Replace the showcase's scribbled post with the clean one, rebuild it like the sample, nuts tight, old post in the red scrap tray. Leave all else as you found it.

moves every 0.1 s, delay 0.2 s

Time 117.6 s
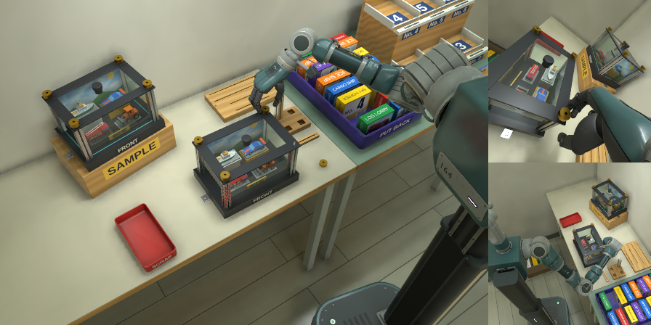C550 R520735498500600500406500465038t515522624i523574626m506576626r490541566l478540559e614699474

R478500493m500497499
R471501518m500499500
R477500536e468493517
R493499533
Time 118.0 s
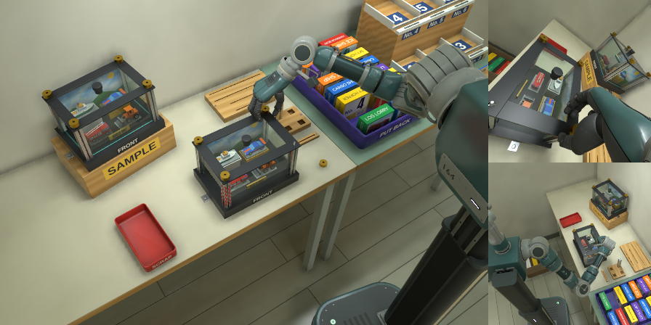C550 R515736495500600500406500465036t516521625i524571625m506572625r490541566l478540559e610699475

R505499517t499504499
R513498494
R514497478
R509498480
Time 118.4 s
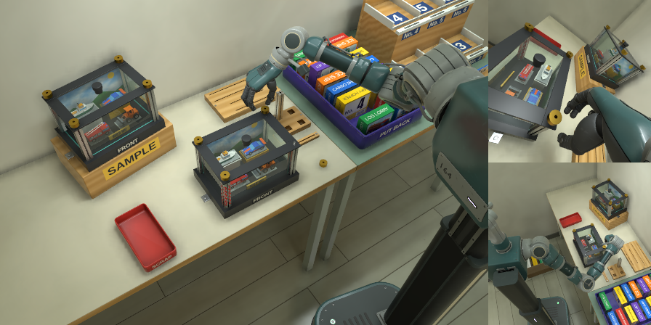C550 R515736502500600500406500465034t515522624i524571625m506571625r490541566l478540559e607698477

R503499491
hold
hold
hold
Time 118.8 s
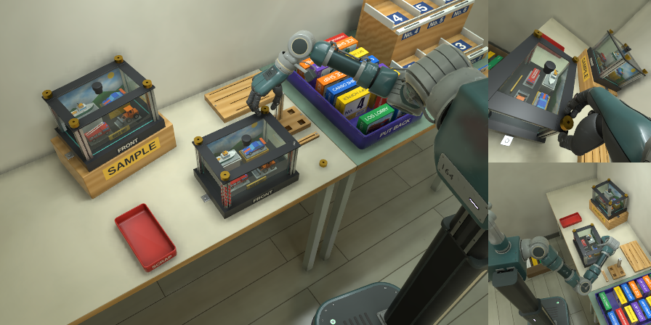C550 R517735498500600500406500465034t515522624i524571625m506571625r490541566l478540559e611699475

Rt500501500i500497500m500497500
R501499499500499500500t500507500i500492500m500491500
Rt500511500i500490500m500490500
R501499499500497500500t500504499i500498499m500498499
R500499499500486500500t501508498i499496499m500497498r500500498l501500498
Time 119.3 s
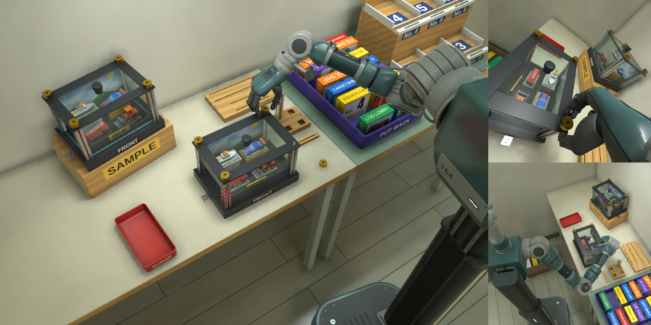C550 R517735498500600500407500464026t515526624i524566625m506566626r490541566l478540559e611699475

R500499499501473500500t502514496i499494498m500494497r500500497
R500498499501465500500i499493498m500493497l501500497
R500496499500465500500t501514496i499492497m499492497r500500497
R500492499500475500500t501514496i499491497r500500497l501500498
